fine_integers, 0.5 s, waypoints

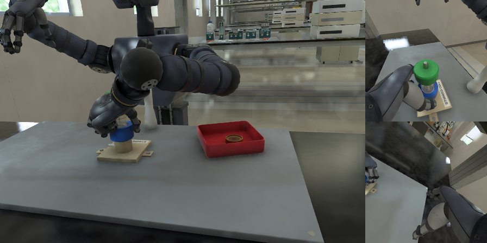R 518 -72 261, 0 0 -100, 100 0 0, 96, tips 15 -12 123, 21 106 124, 4 106 125, -13 107 122, -28 104 102. L 563 202 69, -51 -13 -85, -26 97 0, 62, tips 15 -8 125, 24 -85 125, 6 -85 125, -10 -40 62, -22 -40 55. Camera 1058 588 301, -86 -38 -35, -39 92 -6
51836,-7166,26097,-22208,-22201,4,9600,1493,-1201,12307,2112,10563,12425,394,10632,12533,-1255,10667,12163,-2815,10435,10223,56292,20243,6869,3402,-25643,928,6228,1512,-793,12468,2390,-8534,12549,585,-8509,12532,-974,-4033,6162,-2180,-3983,5528

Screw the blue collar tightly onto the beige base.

51813,-7155,26110,-22207,-22206,0,9600,1492,-1201,12307,2112,10562,12425,393,10631,12533,-1256,10666,12164,-2816,10434,10224,56239,20443,6905,10084,-24111,2843,6290,1534,-780,12464,2386,-8560,12549,581,-8535,12534,-974,-4037,6602,-2166,-3960,5810
